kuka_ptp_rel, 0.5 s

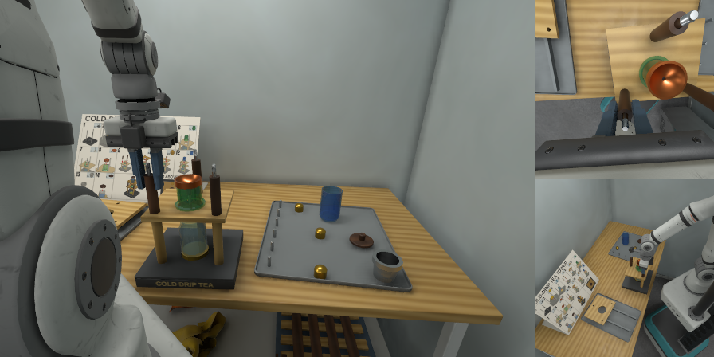R joints -51 4 133 0 43 11, 276 265 213, 0 -1 -100, 65 -76 1, 22. Torso joints 496. Base. Camera 67 -223 414, 69 62 -37, 67 -74 2

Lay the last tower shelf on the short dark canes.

PTP_REL {A1 -0.01, A2 -1.10, A3 -0.60, A4 0.01, A5 1.67, A6 -0.01}
GRIP(32.0)
